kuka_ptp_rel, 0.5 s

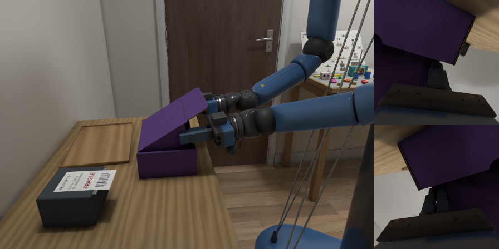R joints -28 -9 79 -118 -26 132, 535 -74 907, 99 8 -12, -7 99 15, 9. L joints -33 -12 82 -100 -46 120, 503 130 908, 97 22 -12, -24 96 -15, 2. Torso joints 778. Base. Camera 442 775 1211, 7 -92 -38, -100 -7 -3

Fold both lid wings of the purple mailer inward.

R: PTP_REL {A1 -0.50, A2 -1.30, A3 1.91, A4 1.96, A5 -0.08, A6 -1.97}
R: GRIP(25.8)
L: PTP_REL {A1 -0.76, A2 -1.11, A3 1.49, A4 0.67, A5 -0.65, A6 -0.62}
L: GRIP(25.8)
